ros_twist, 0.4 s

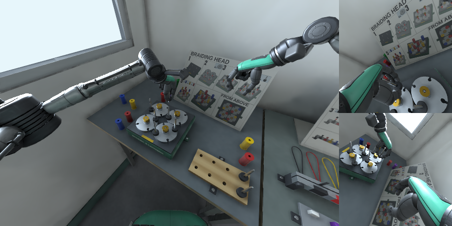R 537 -259 219, -1 0 -100, 70 71 -1, 37, tips 15 21 124, 24 73 125, 6 73 125, -10 40 66, -21 39 59. L 588 13 141, -1 0 -100, -93 36 1, 19, tips 15 -30 124, 24 -64 125, 6 -65 124, -10 -43 56, -22 -41 51. Base. Head 1 36. Camera 156 2 468, 71 1 -71, 2 -100 0

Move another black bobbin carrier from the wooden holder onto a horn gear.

right_twist: {linear: {x: 0.000, y: 0.000, z: 0.000}, angular: {x: 0.00, y: 0.00, z: 0.00}}
right_gripper: {position: 0.037}
right_thumb: {thumb_x: 0.000, thumb_y: 0.000, thumb_z: 0.000}
right_index: {index_x: 0.000, index_y: 0.000, index_z: 0.000}
right_middle: {middle_x: 0.000, middle_y: 0.000, middle_z: 0.000}
right_ring: {ring_x: 0.000, ring_y: 0.000, ring_z: 0.000}
right_little: {little_x: 0.000, little_y: 0.000, little_z: 0.000}
left_twist: {linear: {x: 0.018, y: 0.015, z: -0.081}, angular: {x: 0.00, y: 0.00, z: 0.06}}
left_gripper: {position: 0.004}
left_thumb: {thumb_x: 0.000, thumb_y: 0.002, thumb_z: 0.000}
left_index: {index_x: 0.000, index_y: 0.001, index_z: 0.000}
left_middle: {middle_x: -0.002, middle_y: 0.001, middle_z: 0.000}
left_ring: {ring_x: 0.000, ring_y: 0.000, ring_z: 0.000}
left_little: {little_x: 0.000, little_y: 0.000, little_z: 0.000}
cmd_vel: {linear: {x: 0.000, y: 0.000}, angular: {z: 0.000}}
head: {pan: 0.00, tilt: 0.00}
